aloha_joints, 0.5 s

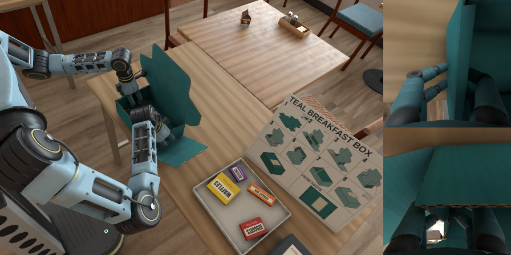R joints 32 36 -61 108 22 -79 -29, 479 -123 39, 44 1 -90, 0 100 1, 0, tips 17 -7 131, 19 8 127, -19 8 131, -19 -7 126. L joints 24 18 -37 95 29 -97 130, 467 112 34, 9 -8 -99, 2 -100 8, 4, tips 18 15 128, 19 -5 126, -19 -5 125, -19 15 128. Torso joints 732. Base. Camera 122 -582 899, 44 41 -80, 78 -61 11
[0.424, 0.314, -0.651, 1.661, 0.513, -1.687, 2.266, 0.03, 0.018, 0.015, 0.128, 0.019, -0.005, 0.126, -0.019, -0.005, 0.125, -0.019, 0.015, 0.128, 0.558, 0.625, -1.070, 1.884, 0.391, -1.373, -0.504, 0.00, 0.017, -0.007, 0.131, 0.019, 0.008, 0.127, -0.019, 0.008, 0.131, -0.019, -0.007, 0.126, 0.732, 0.000, 0.000, 0.000]

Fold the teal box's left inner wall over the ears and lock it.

[0.331, 0.361, -0.503, 1.699, 0.695, -1.567, 2.158, 0.00, 0.018, -0.003, 0.120, 0.019, 0.022, 0.112, -0.019, 0.016, 0.114, -0.019, -0.011, 0.114, 0.556, 0.625, -1.072, 1.883, 0.385, -1.368, -0.502, 0.00, 0.017, -0.001, 0.129, 0.019, 0.002, 0.124, -0.019, 0.002, 0.129, -0.019, -0.002, 0.123, 0.732, 0.000, 0.000, 0.000]
